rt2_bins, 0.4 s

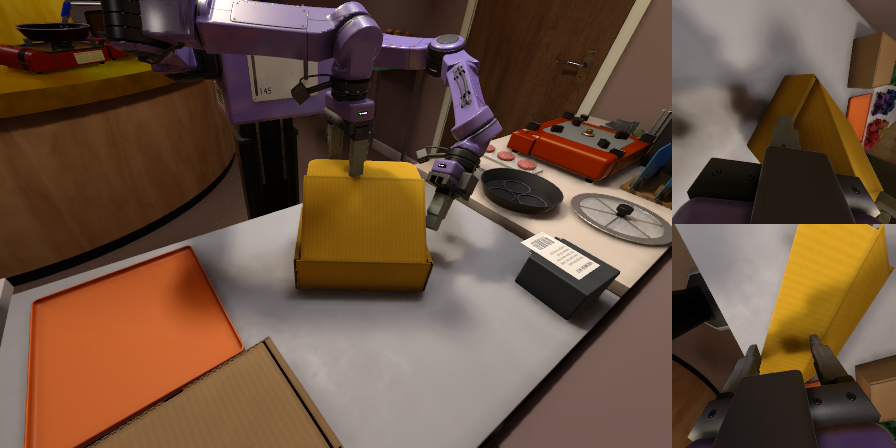R 515 -30 199, 0 0 -100, 100 0 0, 71. L 657 101 95, 27 -58 -77, -8 -81 58, 0. Base. Camera 981 -323 467, -68 40 -62, 49 87 4

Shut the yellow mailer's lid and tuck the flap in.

0 128 128 128 128 128 128 63 130 91 120 93 165 106 255 128 128 128
